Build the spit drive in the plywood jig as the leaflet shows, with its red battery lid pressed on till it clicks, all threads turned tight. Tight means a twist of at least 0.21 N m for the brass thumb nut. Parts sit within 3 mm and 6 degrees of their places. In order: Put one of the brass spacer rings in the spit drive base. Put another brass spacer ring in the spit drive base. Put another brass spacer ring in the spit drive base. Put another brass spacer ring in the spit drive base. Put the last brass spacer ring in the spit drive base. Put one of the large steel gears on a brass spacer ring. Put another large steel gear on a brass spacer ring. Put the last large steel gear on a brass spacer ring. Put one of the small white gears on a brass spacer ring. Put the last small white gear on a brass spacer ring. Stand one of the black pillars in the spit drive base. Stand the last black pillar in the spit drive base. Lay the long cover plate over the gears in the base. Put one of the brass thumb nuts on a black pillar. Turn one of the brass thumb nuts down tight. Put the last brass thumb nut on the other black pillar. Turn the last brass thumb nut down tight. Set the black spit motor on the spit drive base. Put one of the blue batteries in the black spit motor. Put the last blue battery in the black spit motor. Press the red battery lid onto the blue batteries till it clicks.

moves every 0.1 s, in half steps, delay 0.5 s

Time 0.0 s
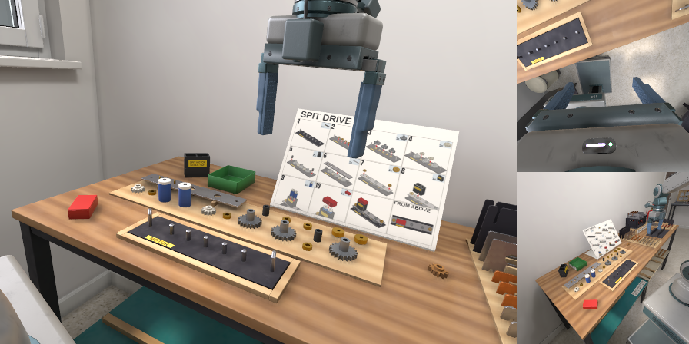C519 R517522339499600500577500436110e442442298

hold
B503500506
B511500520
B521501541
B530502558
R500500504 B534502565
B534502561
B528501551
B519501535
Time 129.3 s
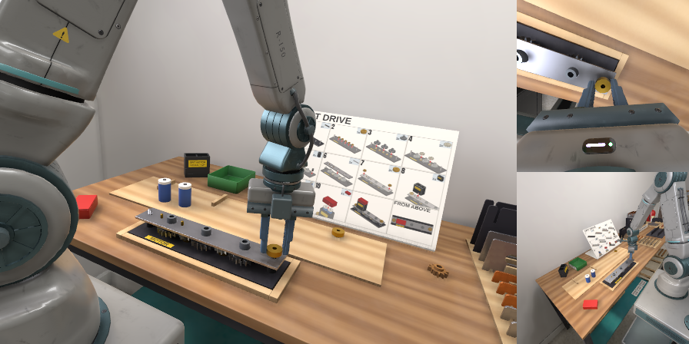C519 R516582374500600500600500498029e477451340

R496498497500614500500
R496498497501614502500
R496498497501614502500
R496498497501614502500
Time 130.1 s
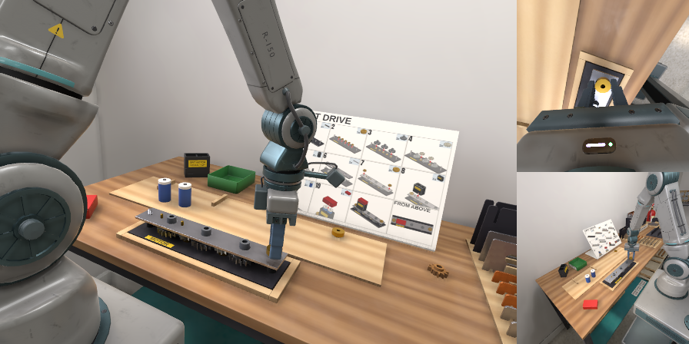C519 R516582373500600500488500401029e470452348

R497498499500614500500
R499498498500614500500
R499498498500614500500
R499498498502606499510
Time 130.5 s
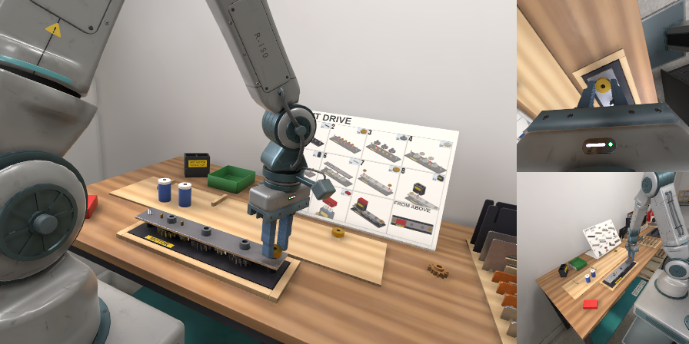C519 R516582373500600500421500438029e467453353

R499498498500570500506
R499498498500530500500
hold
R500500500500492500500
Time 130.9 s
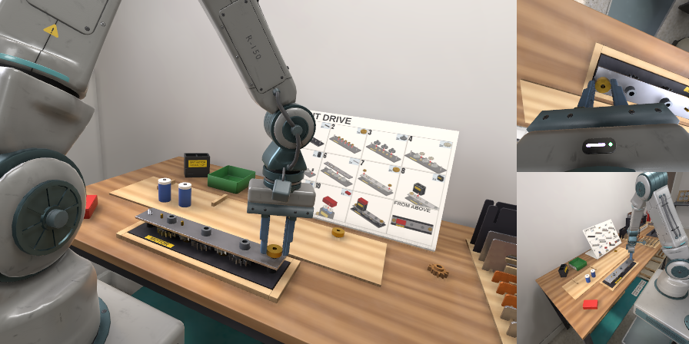C519 R516582373500600500401500512029e462455359

R500500500500456500500
R500500500500416500500
R502500499500390500500
R500500500500386500500
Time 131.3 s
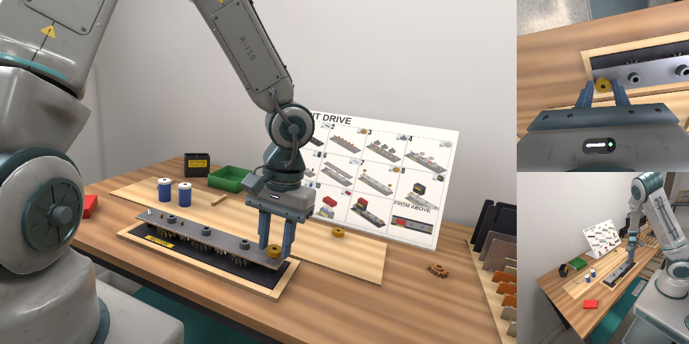C519 R516582373500600500414500551035e459456363

R501500502500386500500
R498498501498386501500
R500498500500386500500
R500500500500386500500
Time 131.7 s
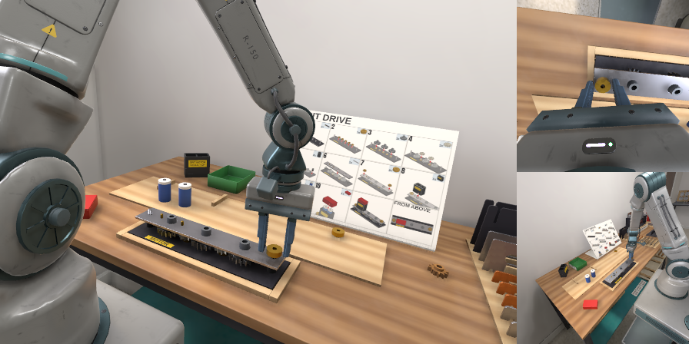C519 R516582373500600500401500516035e461455360

R500500500500386500500
R500500500500386500500
R500498500500388500500
R500500500497388499500
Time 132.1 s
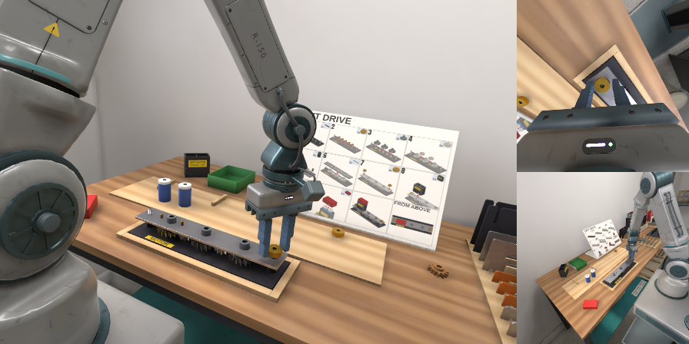C519 R515582373500600500419500441035e465453354

R501500502497386499500
R500500500500386500500
R500500500500386500500
R499500498500386500500
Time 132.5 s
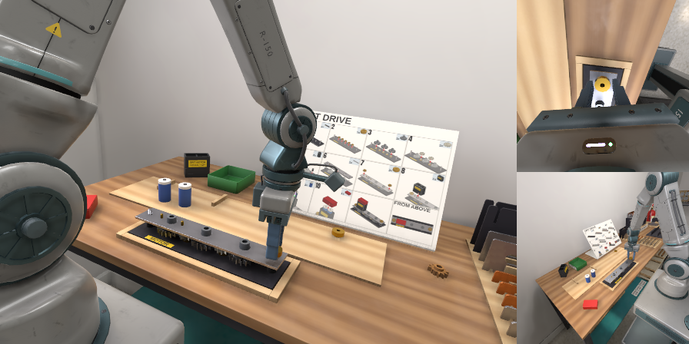C519 R515582373500600500485500401035e469452349

R498500501498386501500
R500500500498388501500
R502500499500388500500
R500500500500386500500
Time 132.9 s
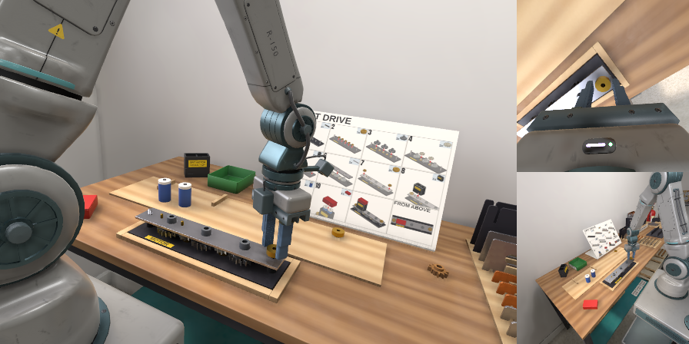C519 R516582373500600500559500419035e473451345

R500500500500386500500
R500500500499386498500
R500500500499388498500
R498500501498386501500
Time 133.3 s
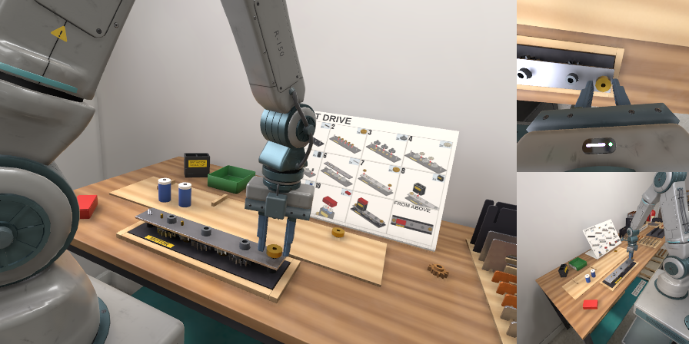C519 R516582373500600500599500484035e476451341

R500500500498386501500
R500500500500386500500
R500500500500388500500
R498500501500394500500
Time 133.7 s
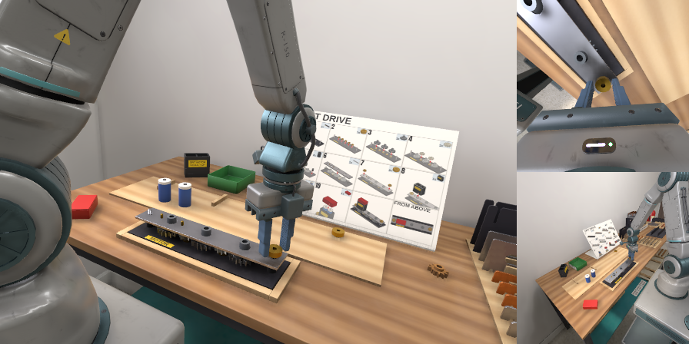C519 R516582373500600500581499559035e480451337

R500500500500430500500
R500500500500470500500
R500500500
R500500500500500500484
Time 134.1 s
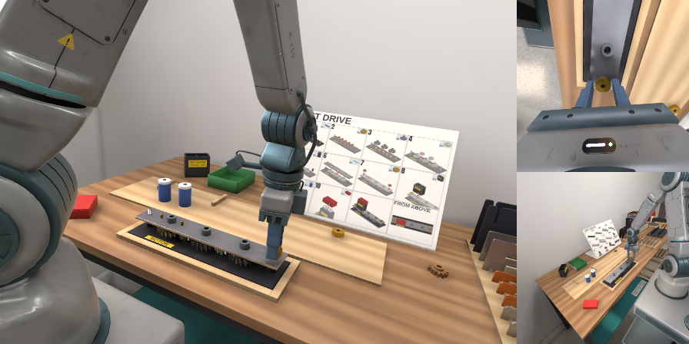C519 R516582373500600500515500599035e483452332

hold
hold
hold
hold
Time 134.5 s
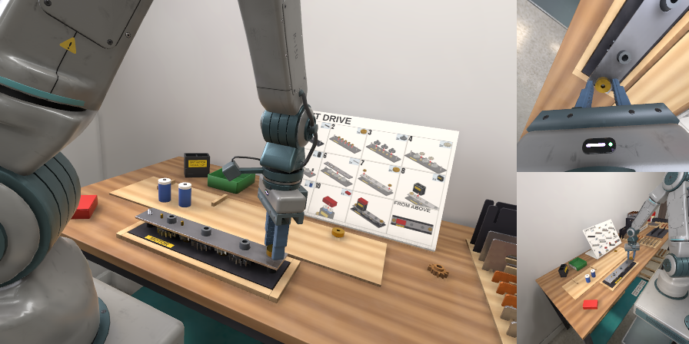C519 R516582373500600500474500597035e486452329

hold
R500500500500544500500
R500500500500588500500
R500500500500614500500
R500500500500614500500
R500500500500614500500
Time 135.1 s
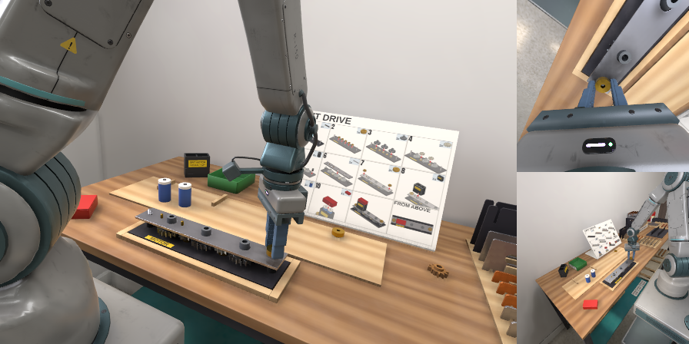C519 R516582373500600500474500597028e486452330

R501500497502614499500
R501500497502614499500
R501498497500614500500
R499498498500614500500
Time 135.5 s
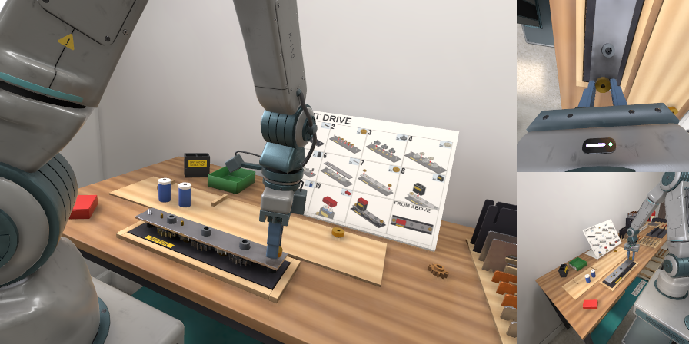C519 R516582373500600500531500595027e483452332

R498498496500614500500
R498498496500614500500
R498498496500614500500
R498498496500612500500
